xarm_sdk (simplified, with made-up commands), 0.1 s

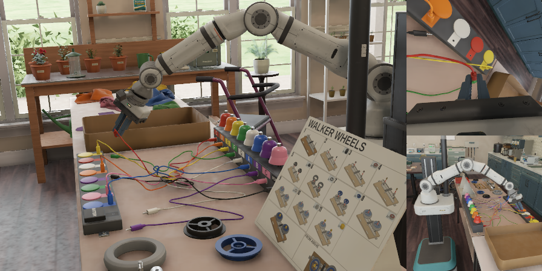R 327 770 919, 28 50 -82, 58 59 56, 11. Base. Camera -1252 827 1302, 95 -20 -26, -22 -97 -4
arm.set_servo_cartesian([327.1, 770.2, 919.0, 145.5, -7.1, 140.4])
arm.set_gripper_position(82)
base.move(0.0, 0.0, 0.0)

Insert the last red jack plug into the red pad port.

arm.set_servo_cartesian([326.3, 790.4, 916.5, 152.2, -25.4, 123.4])
arm.set_gripper_position(2)
base.move(-0.2, 0.0, 0.0)
